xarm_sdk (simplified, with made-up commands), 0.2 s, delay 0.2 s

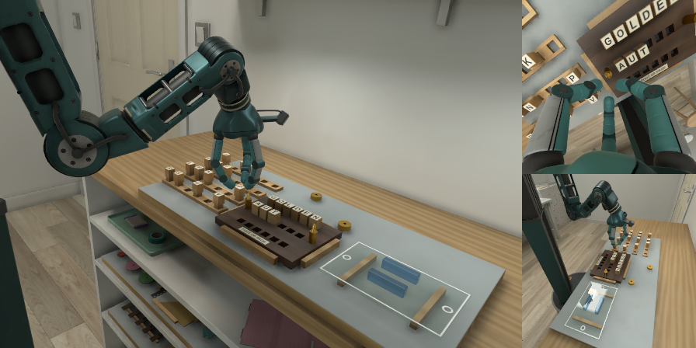R 293 -316 103, -9 -12 -99, -99 14 7, 25, tips 0 -21 153, 18 10 152, -18 10 153. Base. Camera -396 -437 402, 92 11 -37, 14 -99 6
arm.set_servo_cartesian([292.8, -316.1, 103.0, 175.7, -7.4, -97.3])
arm.set_gripper_position(144)
arm.move_thumb(0.0, -20.8, 152.6)
arm.move_index(17.8, 10.3, 152.1)
arm.move_middle(-18.2, 10.5, 152.7)
base.move(0.0, 0.0, 0.0)

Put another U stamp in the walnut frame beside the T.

arm.set_servo_cartesian([339.0, -227.5, 97.5, 175.1, -8.0, -96.6])
arm.set_gripper_position(145)
arm.move_index(18.3, 10.2, 152.3)
arm.move_middle(-18.2, 10.6, 152.8)
